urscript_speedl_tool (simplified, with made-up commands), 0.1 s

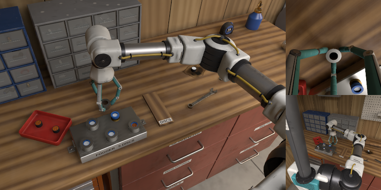R -120 712 633, 0 100 0, 77 0 -64, 35, tips 0 -23 199, 20 12 199, -21 13 199. Camera 725, 3 72 69, 100 -4 0

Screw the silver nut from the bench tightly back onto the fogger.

speedl(in_tool([-0.005, -0.005, -0.049, 0.00, 0.00, 0.00]), a=5)
rq_move(226)
set_thumb([0.000, 0.000, 0.000])
set_index([0.000, 0.000, 0.000])
set_middle([0.000, 0.000, 0.000])
